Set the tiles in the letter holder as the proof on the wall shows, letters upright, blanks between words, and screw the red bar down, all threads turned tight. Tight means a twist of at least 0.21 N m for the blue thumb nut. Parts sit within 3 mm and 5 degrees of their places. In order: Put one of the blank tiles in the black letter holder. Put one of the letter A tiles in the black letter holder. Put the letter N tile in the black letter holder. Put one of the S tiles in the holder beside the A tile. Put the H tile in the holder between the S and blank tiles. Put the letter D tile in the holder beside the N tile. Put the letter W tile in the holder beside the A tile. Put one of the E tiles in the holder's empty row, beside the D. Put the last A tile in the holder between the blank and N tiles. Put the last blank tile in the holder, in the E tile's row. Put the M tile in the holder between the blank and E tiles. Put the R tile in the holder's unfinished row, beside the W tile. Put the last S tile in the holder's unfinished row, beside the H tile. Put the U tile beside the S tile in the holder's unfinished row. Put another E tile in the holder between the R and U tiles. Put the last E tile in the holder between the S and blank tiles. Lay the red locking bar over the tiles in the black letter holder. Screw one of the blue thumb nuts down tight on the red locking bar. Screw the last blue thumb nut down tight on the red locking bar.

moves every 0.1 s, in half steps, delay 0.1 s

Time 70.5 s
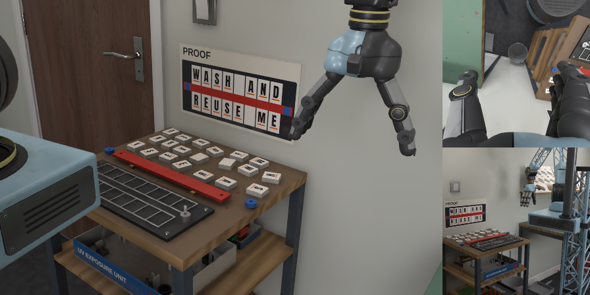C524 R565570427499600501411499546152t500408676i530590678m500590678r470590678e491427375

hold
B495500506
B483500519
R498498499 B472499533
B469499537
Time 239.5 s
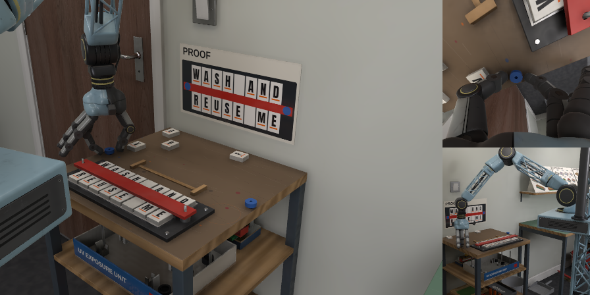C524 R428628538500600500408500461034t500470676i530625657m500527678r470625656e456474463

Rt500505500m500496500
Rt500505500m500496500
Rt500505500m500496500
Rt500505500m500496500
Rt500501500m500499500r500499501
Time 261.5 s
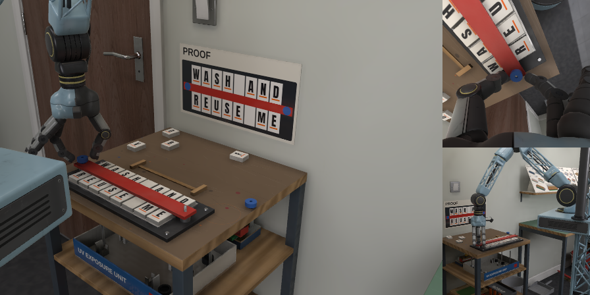C524 R419618506500600500412500453035t500469676i530625657m500528678r470624657e452453449

R503502499500404500500
R502504501500412500500
R498506499500430500500
R500504500500456500500
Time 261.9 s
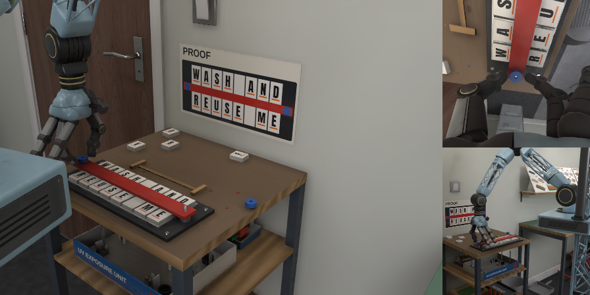C524 R420619506500600500458500409035t500469676i530625657m500528678r470624657e462458449

R498502499500480500500
R500500500500494500500
hold
hold
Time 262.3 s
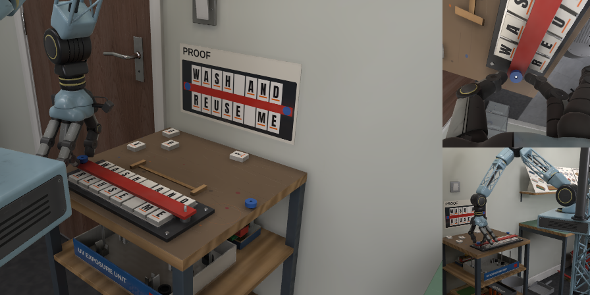C524 R419619506500600500467500406035t500469676i530625657m500528678r470624657e463459449

hold
Rt500502500m500497500
R500498500t500505500m500495500
hold
R500500500500502500500t500504500m500495500
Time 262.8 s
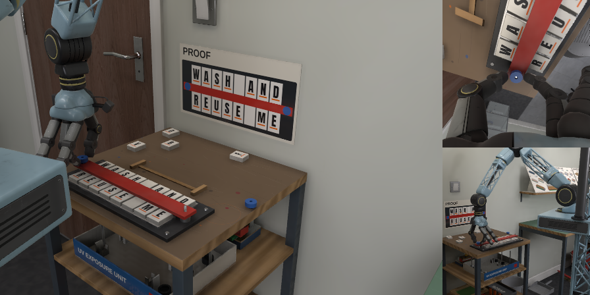C524 R419619506500600500466500406028t500473676i530625657m500524678r470624657e463459449

R501500498500514500500t500504500m500495500
R500500500500532500500t500501500m500500499
R500500500500556500500t500508497i500497503m500486495r500498502
R498500499500574500500t500517493i500493506m500472488r500495505
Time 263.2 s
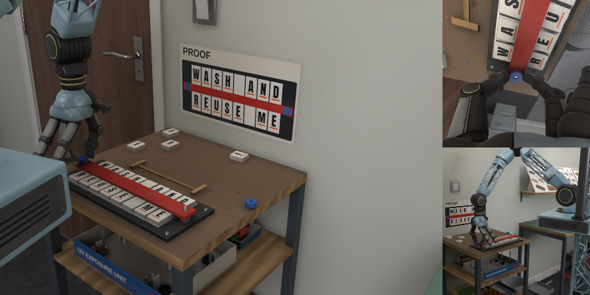C524 R419619506500600500445500416023t500475675i530624657m500522678r470624658e460457449

R500500500500590500500t500524490i500493506m500463482r500492506
R500498500502598501500i500492506r500492506
R499498502502604501500t500524490i500492506r500492506
R500498500500608500500t500523490i500492506r500492505
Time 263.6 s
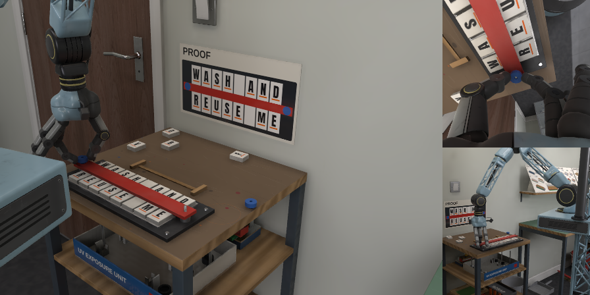C524 R419620506500600500404500473019t500477675i530615665m500520677r470615665e449453450

R500498500500610500500i500492505r500492505
R500500500500612500500i500492505m500464482r500492505
R500498500500612500500i500492505r500492505
R500498500500612500500i500492505r500492505
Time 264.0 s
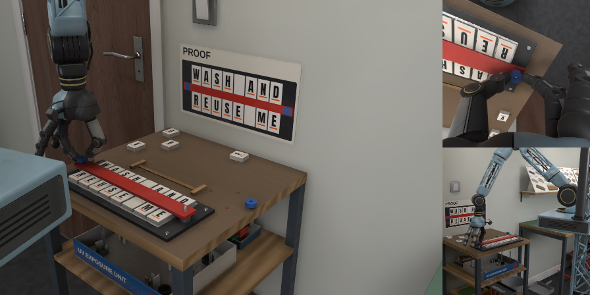C524 R419620506499600500415500553019t500477675i530605672m500520677r470604672e437450450

R500498500501614498500r500492504
R500498500501614498500
R500498500502614501500
R502498501502612501500r500497501
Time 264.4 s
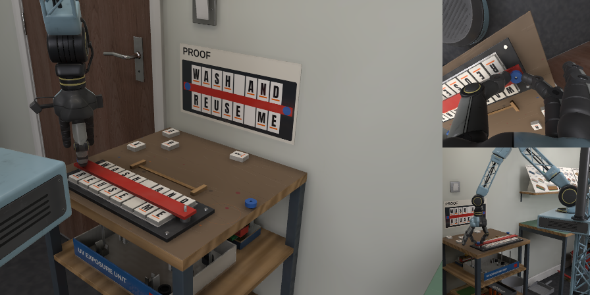C524 R419620506500600500484500599019t500477675i530599675m500520677r470597675e424448450

R502498501500612500500
R500498500500614500500
R501498498501614498500
R501498498501612498500
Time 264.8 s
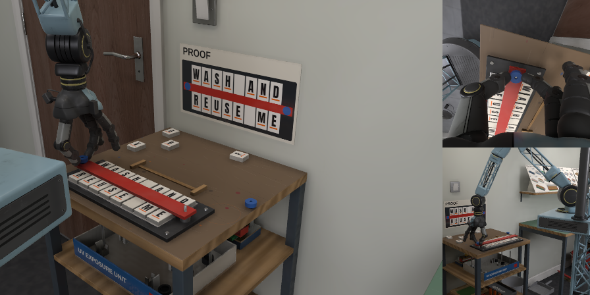C524 R419620506500600500564500577019t500477675i530599675m500520677r470594676e412449450

R501498498500612500500
R501498498502614501500
R501498498500614500500
R501498498500612500500
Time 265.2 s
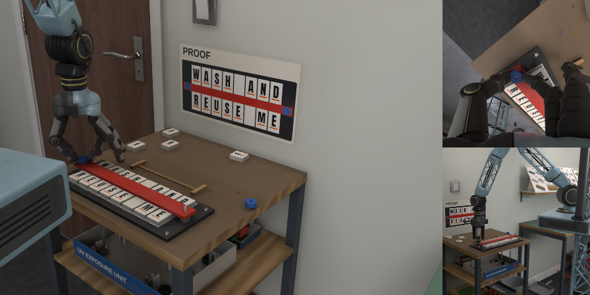C524 R420620506499600500600501503019t500477675i530599675m500520677r470594676e401450449

R501498498501612498500
R501496498501610498500
R501498498500602500500
R501498498500590500500
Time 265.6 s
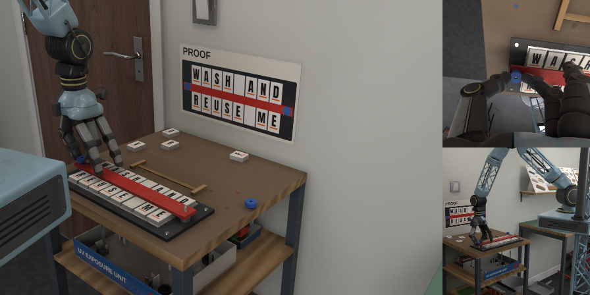C524 R420620506500600500571500430019t500477675i530599675m500520677r470594676e388454449

R500496500500576500500
R498498499500564500500
R500498500500552500500
R500496500500540500500
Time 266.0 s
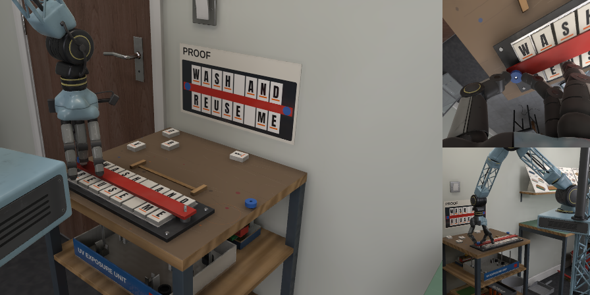C524 R420620506499600500529500404019t500477675i530599675m500520677r470594676e381457448

R500496500500524500500
R500498500500510500500
hold
hold
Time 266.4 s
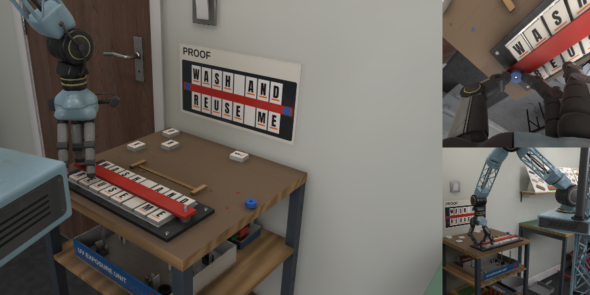C524 R420620506500600500519500402019t500477675i530599675m500520677r470594676e379458448

R500498500500522500500
R500498500500542500500
R498498499500550500500
R500498500500552500500
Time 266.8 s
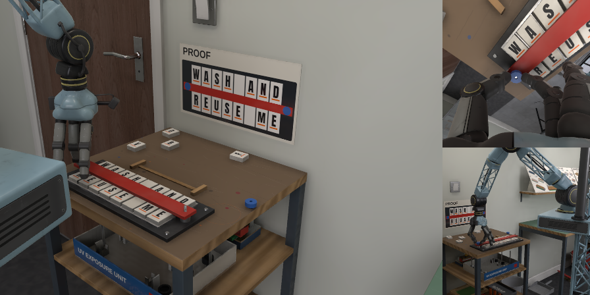C524 R420620506500600500495500400019t500477675i530599675m500520677r470594676e376459448

R500498500500552500500
R500498500500548500500
R500498500500530500500
hold
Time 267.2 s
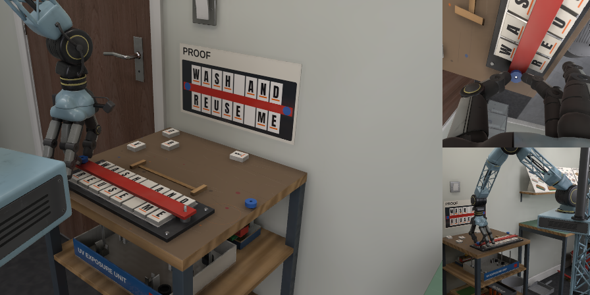C524 R420620506500600500465500406019t500478675i530599675m500520677r470594676e371461447

hold
R500498500t500517493m500472487
Rt500506498m500490497
R500496500498504499500t500499500m500500501
Rm500501500
R500498500500502500500t500499500
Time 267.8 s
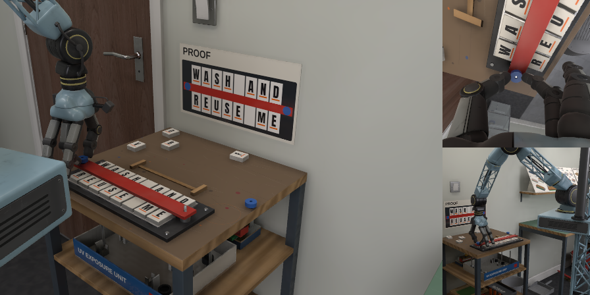C524 R420619506500600500464500407023t500476675i530599675m500522679r470594676e370462447

R500496500m500500499
R501480498t500497500m500502499e494492489
R501466498500498500500t500494500i500508495m500505499r500510495
R505468498500490500500i500514491r500519489
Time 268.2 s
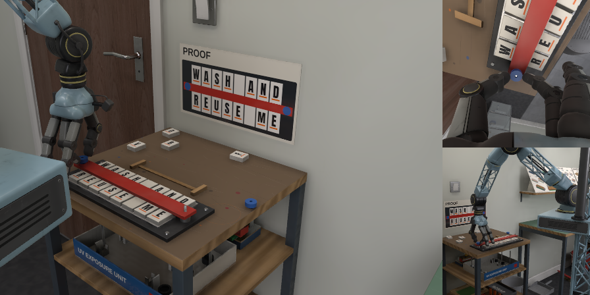C524 R419617506500600500463500407026t500474675i530599675m500523678r470595676e370460445

R515480495500478500500t500497501i500519487m500504501r500520488
R527488491500452500500t500498501i500515489r500518488
R540490486500428500500i500511491r500512491
R550492483500418500500i500507495r500508494
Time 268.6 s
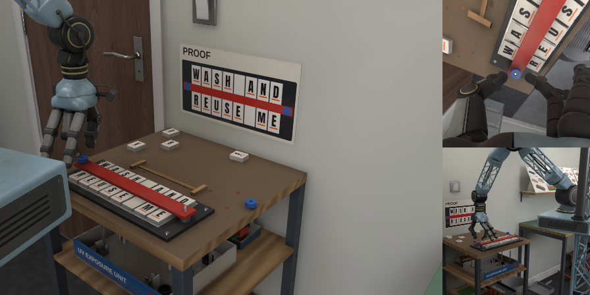C524 R422613505500600500482500402035t500470676i530617663m500528678r470616664e374456444

R554494483498416499500
R553496480498416499500i500502498r500502498
R556498479500416500500
R558496480500416500500r500501499
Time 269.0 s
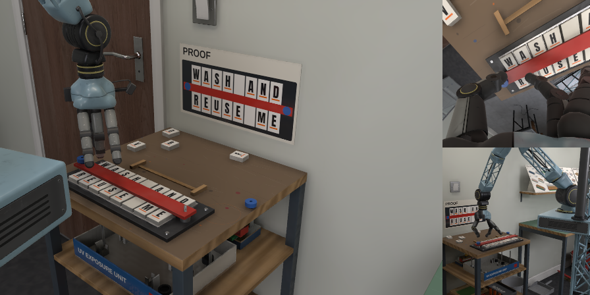C524 R435611501500600500549500413036t500469676i530624657m500529678r470623658e395448445

R558498480500416500500
R558500480500414500500i500501500r500505496
R560500479500412500500r500503497
R562500480498410499500r500501499
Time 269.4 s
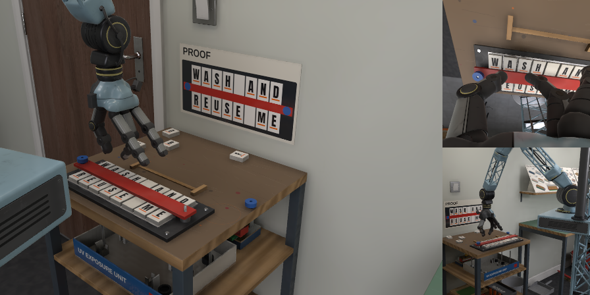C524 R447611496500600500592500460036t500469676i530625656m500529678r470624657e413443444

R562502480498410499500
R562504480500410500500
R565504479499408502500
R565504477499406502500
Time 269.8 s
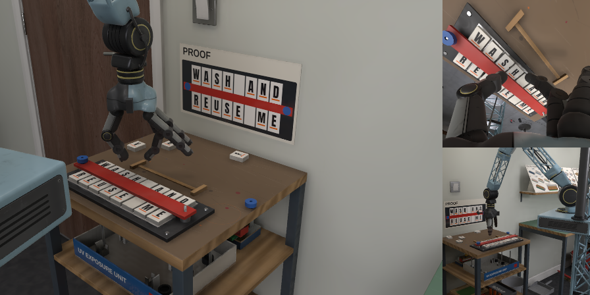C524 R460612492500600500596500527036t500469676i530625657m500529678r470625657e432441442

R565506479500404500500
R564506476500406500500
R564508476498406499500
R565508479498406499500
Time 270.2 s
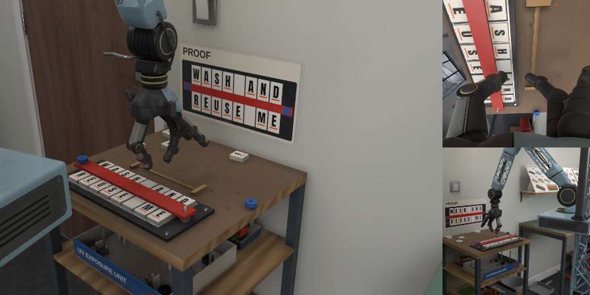C524 R474613487500600500555500583036t500469676i530625657m500529678r470625657e450441437

R565510479500404500500
R567510477500404500500
R567510477500402500500
R567512477500402500500
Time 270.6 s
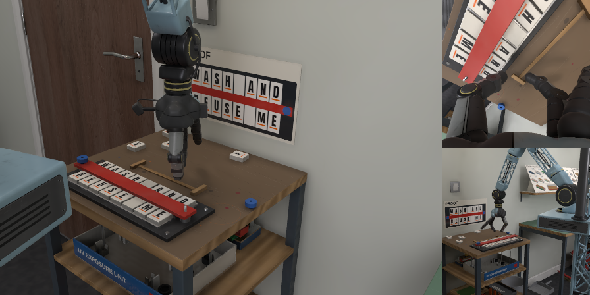C524 R488615482500600500486500599036t500469676i530625657m500529678r470625657e469443430

R567512477498402499500
R568514476497402501500
R567512477499402502500
R567512477500402500500
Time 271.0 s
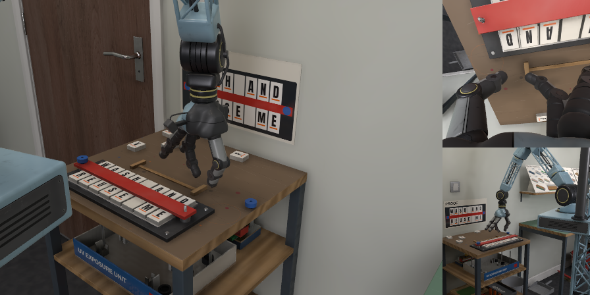C524 R501618478500600499429500570036t500469676i530625657m500529678r470625657e482447424

R563512478500406500500
R559512481500408500500
R559510481500410500500
R558510480500412500500
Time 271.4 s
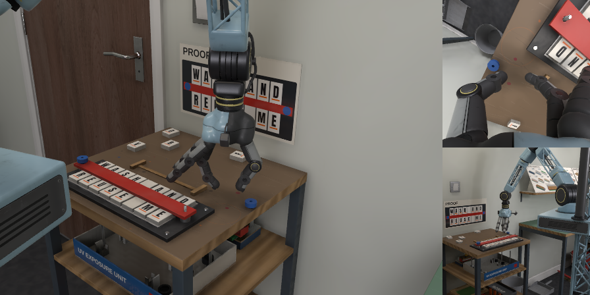C524 R516620473500600500400500498036t500469676i530625657m500529678r470625657e503454410

R550508483500422500500
R538510487500440500500
R523506492500462500500
R510504497500484500500
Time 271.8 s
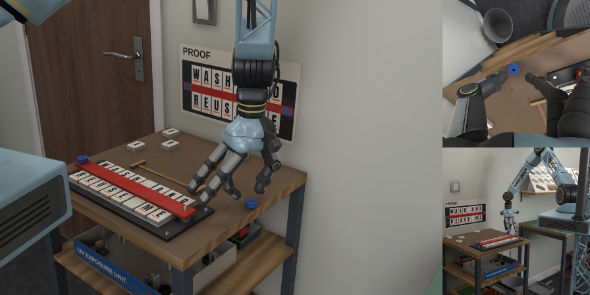C524 R526622469500600500414500448036t500469676i530625657m500529678r470625657e512460401

R503502497500496500500
hold
hold
R500500500501498498500t500501500m500499500
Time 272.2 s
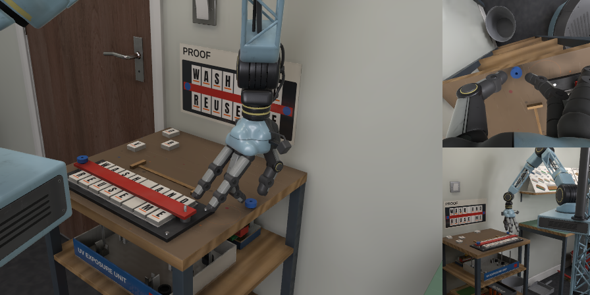C524 R527622469500600500417500445036t500469676i530625657m500529678r470625657e513460401

R498504499500490500500
R498508499500484500500
R500518500500488500500
R499524502
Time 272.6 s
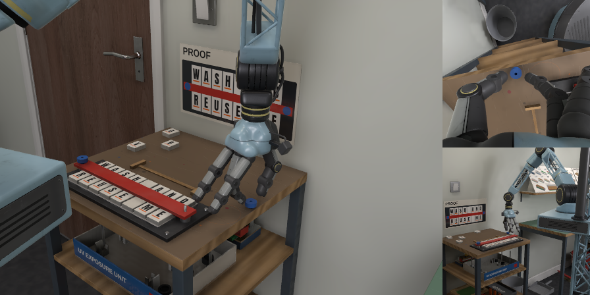C524 R526623469500600500420500439035t500470676i530625657m500528678r470625657e514461400

R499520502
R500512500
hold
hold
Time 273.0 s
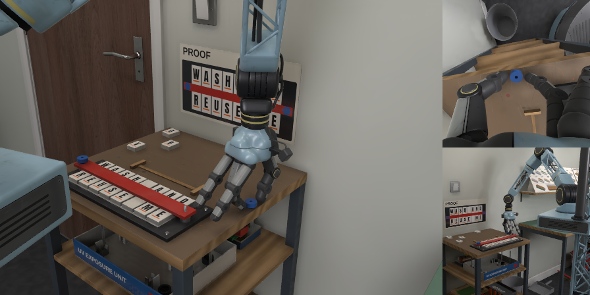C524 R526628469500600500422500438034t500470676i530625657m500528678r470625657e515464402

hold
Rt500504500m500496500
Rt500505500m500494500
Rt500505500
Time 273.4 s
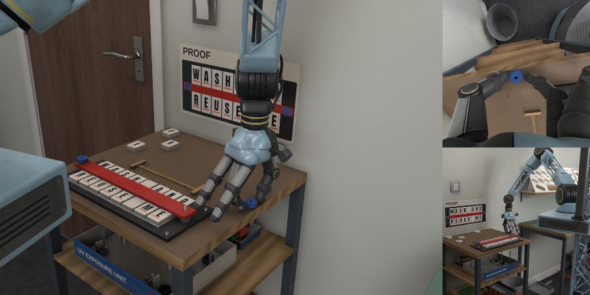C524 R526628469500600500422500438029t500473676i530625657m500525678r470625657e515464402

Rt500505500m500494500
Rt500505500
Rt500504499i500499501m500493498r500498501
Rt500507497i500495504m500487495r500495505
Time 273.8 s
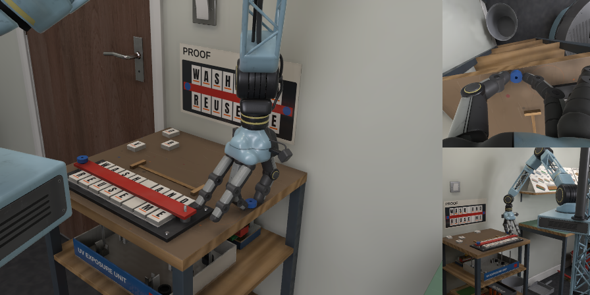C524 R526627469500600500422500438023t500476676i530625657m500522679r470624658e515464402

Rt500510495i500492507m500482492r500493506
R500494500t500510496i500493506r500492506
R500480500t500512496i500492506m500482493r500492506
R491466494500492500500i500491506r500492506
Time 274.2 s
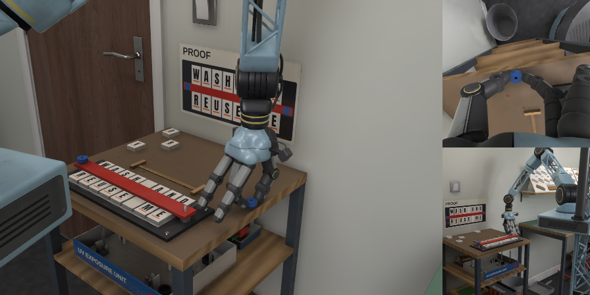C524 R526626469500600500422500438021t500476675i530616664m500520678r470615665e514463402

R479458487500480500500i500492505r500492505
R454458475500460500500i500492505r500492505
R424462459500434500500i500492505r500492505
R400468449499416502500i500492505r500492505
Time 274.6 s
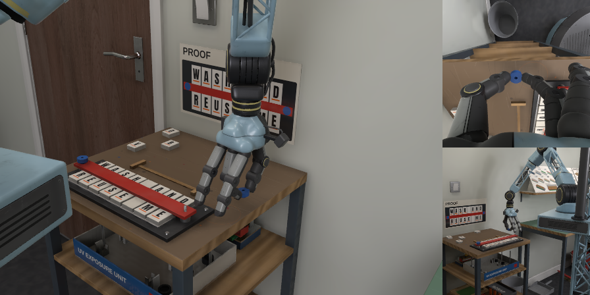C524 R517617464500600500444501417020t500477675i530605671m500520678r470605671e510454395

R391476443497408501500i500494503r500493504
R397486446497414501500
R408496450499426502500i500497501
R435502463499450502500i500496501r500498501
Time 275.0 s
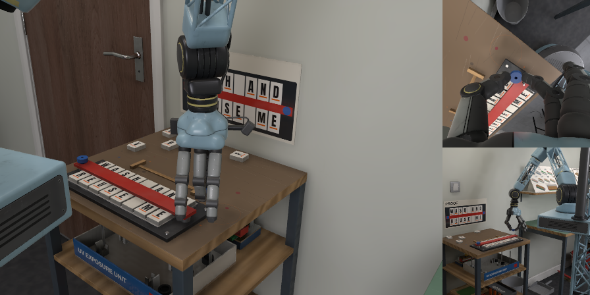C524 R495614453501600500503500400020t500477675i530599675m500520678r470599675e505447390

R466506482499476502500
R487508495i500497501
R496506499499500502500
R500502500
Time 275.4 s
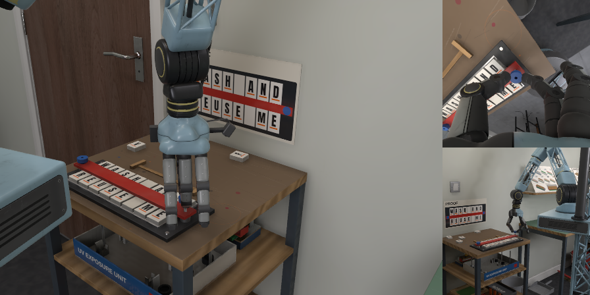C524 R490615450500600500514500401020t500477675i530595676m500520678r470598676e504447391

hold
hold
hold
R502502501
R501504503
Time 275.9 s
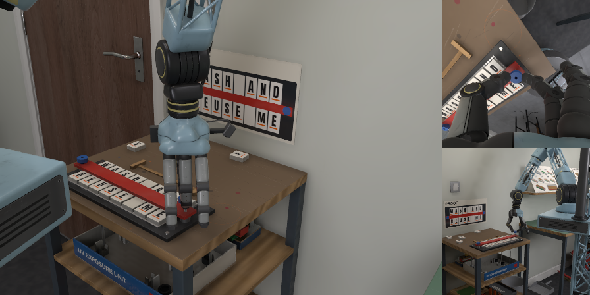C524 R490615450500600500514500401020t500477675i530595676m500520678r470598676e505447391

hold
R500504500
R500504500
R500506500
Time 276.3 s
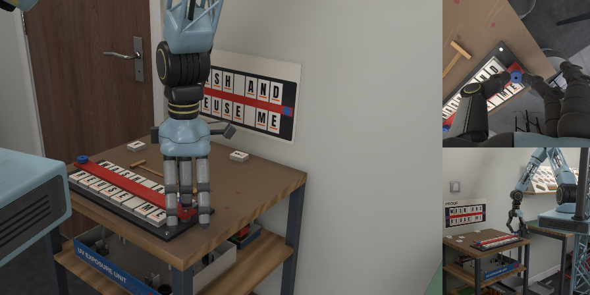C524 R491616450500600500514500401020t500477675i530595676m500520678r470597676e505448392

R500508500
R500508500
R500504500
hold
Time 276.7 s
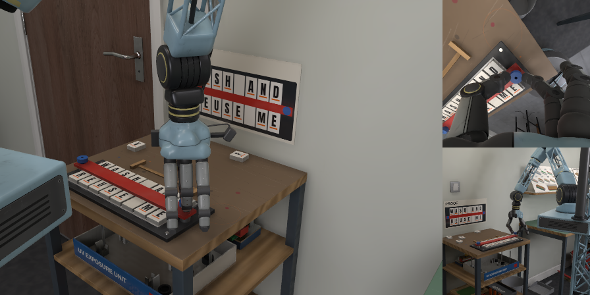C524 R491617451500600500513500401020t500477675i530595676m500520678r470597676e506449393

hold
R500506500
R498510499
R498508499
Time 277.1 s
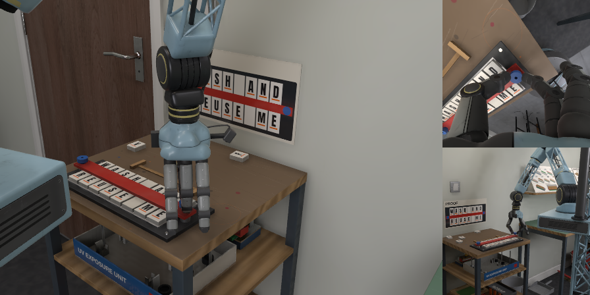C524 R490619450500600500513500401020t500477675i530595676m500520678r470597676e506449394

R500504500500502500500
R500502500500514500500
R500502500500532500500
R500502500500556500500
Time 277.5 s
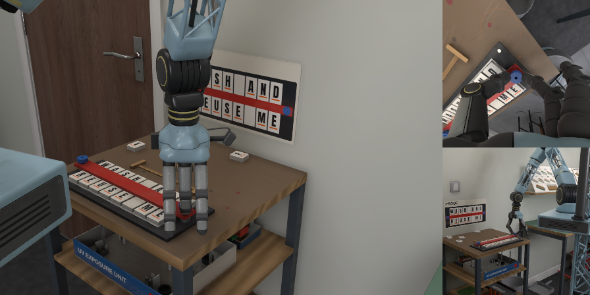C524 R490619450500600500502500400020t500477675i530595676m500520678r470597676e505449395

R498502499500576500500
R498502499500590500500
R498500499501594498500
R498502499501596498500
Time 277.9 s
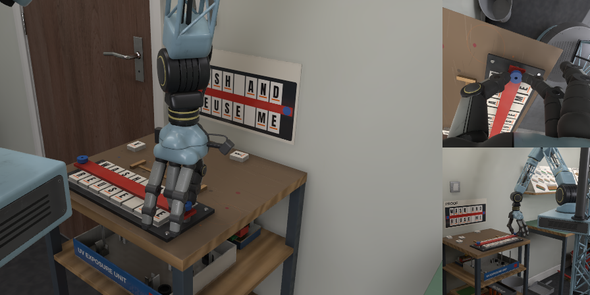C524 R490619450500600500444500417020t500477675i530595676m500520678r470597676e497445401

R500502500500600500500
R500500500500604500500
R500500500500608500500
R498502499500610500500
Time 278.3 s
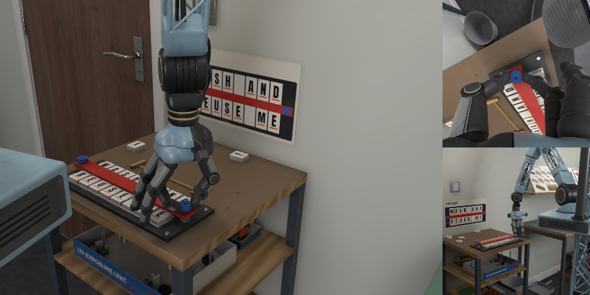C524 R490619450500600500405500469020t500477675i530595676m500520678r470597676e491442406

R500502500500614500500
R500500500501616498500
R500500500501616498500
R500500500500616500500
